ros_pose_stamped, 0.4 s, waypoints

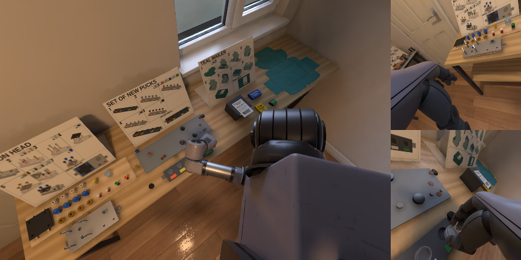R 198 -368 57, -6 2 -100, -35 -94 0, 18, tips 14 29 124, 22 63 126, 5 62 125, -12 43 55, -28 40 51. L 320 310 187, 0 0 -100, -100 0 0, 96, tips 15 12 123, 26 -105 124, 5 -106 125, -16 -106 122, -40 -102 103. Base. Camera 176 -61 865, 11 -43 -89, -97 -25 0
right_pose: {position: {x: 0.1977, y: -0.3683, z: 0.0568}, orientation: {x: -0.984, y: 0.176, z: 0.034, w: 0.006}}
right_gripper: {position: 0.0182}
right_thumb: {thumb_x: 0.0144, thumb_y: 0.0293, thumb_z: 0.1244}
right_index: {index_x: 0.0218, index_y: 0.0628, index_z: 0.1261}
right_middle: {middle_x: 0.0050, middle_y: 0.0622, middle_z: 0.1247}
right_ring: {ring_x: -0.0118, ring_y: 0.0429, ring_z: 0.0555}
right_little: {little_x: -0.0277, little_y: 0.0401, little_z: 0.0509}
left_pose: {position: {x: 0.3202, y: 0.3096, z: 0.1868}, orientation: {x: 0.707, y: -0.707, z: 0.000, w: 0.000}}
left_gripper: {position: 0.0960}
left_thumb: {thumb_x: 0.0150, thumb_y: 0.0120, thumb_z: 0.1231}
left_index: {index_x: 0.0259, index_y: -0.1054, index_z: 0.1244}
left_middle: {middle_x: 0.0050, middle_y: -0.1062, middle_z: 0.1253}
left_ring: {ring_x: -0.0161, ring_y: -0.1064, ring_z: 0.1217}
left_little: {little_x: -0.0397, little_y: -0.1020, little_z: 0.1032}
base: {forward: 0.0000, left: 0.0000, turn_left: 0.000}

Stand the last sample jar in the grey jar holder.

right_pose: {position: {x: 0.2009, y: -0.3722, z: 0.0426}, orientation: {x: -0.983, y: 0.172, z: 0.064, w: -0.003}}
right_gripper: {position: 0.0038}
right_thumb: {thumb_x: 0.0160, thumb_y: 0.0407, thumb_z: 0.1215}
right_index: {index_x: 0.0209, index_y: 0.0555, index_z: 0.1239}
right_middle: {middle_x: 0.0050, middle_y: 0.0583, middle_z: 0.1232}
right_ring: {ring_x: -0.0116, ring_y: 0.0427, ring_z: 0.0556}
right_little: {little_x: -0.0273, little_y: 0.0393, little_z: 0.0514}
left_pose: {position: {x: 0.3203, y: 0.3099, z: 0.1867}, orientation: {x: 0.707, y: -0.707, z: 0.000, w: 0.000}}
left_thumb: {thumb_x: 0.0150, thumb_y: 0.0119, thumb_z: 0.1231}
base: {forward: -0.0001, left: 0.0000, turn_left: 0.000}
